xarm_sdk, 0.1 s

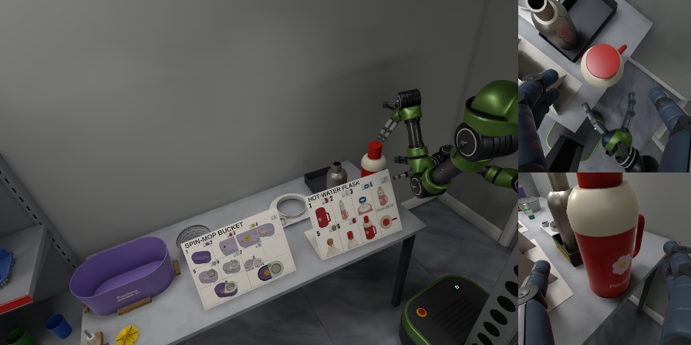R 539 -2 179, 73 64 -24, 66 -75 1, 126, tips 0 -75 146, 12 74 147, -12 74 147. L 582 47 392, 37 17 -91, 42 -91 0, 105, tips 0 62 145, 12 -60 147, -12 -60 147. Base. Camera -336 1094 1205, 74 -31 -60, -47 -87 -14
right.set_servo_cartesian([539.4, -1.7, 178.5, 178.7, -75.9, 42.7])
right.set_gripper_position(850)
right.move_thumb(0.0, -74.8, 145.8)
right.move_index(11.5, 74.1, 146.8)
right.move_middle(-11.5, 74.2, 146.7)
left.set_servo_cartesian([582.3, 46.9, 391.8, -179.8, -23.8, 24.6])
left.set_gripper_position(705)
left.move_thumb(0.0, 61.6, 145.4)
left.move_index(11.5, -59.9, 146.7)
left.move_middle(-11.5, -60.2, 146.6)
base.move(0.0, 0.0, 0.0)

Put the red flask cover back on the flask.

right.set_servo_cartesian([536.9, -3.7, 178.9, 178.8, -76.0, 42.6])
right.move_thumb(0.0, -74.7, 145.9)
right.move_index(11.5, 73.1, 146.9)
right.move_middle(-11.5, 74.1, 146.8)
left.set_servo_cartesian([581.5, 46.7, 395.0, -179.7, -23.6, 24.6])
left.set_gripper_position(710)
left.move_thumb(0.0, 62.2, 145.4)
left.move_index(11.5, -61.0, 146.5)
left.move_middle(-11.5, -60.0, 146.5)
base.move(0.0, 0.1, 0.0)
